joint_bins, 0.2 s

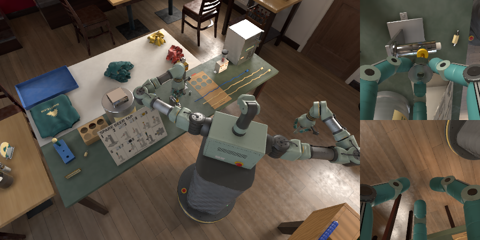R joints 90 85 -77 129 -125 125 91, 321 -408 265, -1 0 -100, 0 100 0, 31, tips 0 -24 147, 20 12 147, -20 12 146. L joints 80 80 -70 120 136 -123 159, 368 421 245, 0 0 -100, -22 -97 0, 26, tips 0 22 146, 18 -10 146, -18 -10 146. Torso joints 399. Base. Camera -534 151 1385, 52 14 -85, 30 -95 3

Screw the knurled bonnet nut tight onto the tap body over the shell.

128 127 128 127 128 128 128 55 128 128 128 128 128 128 128 128 128 128 127 128 126 128 128 128 21 128 128 128 128 128 128 128 128 128 128 128 128 128
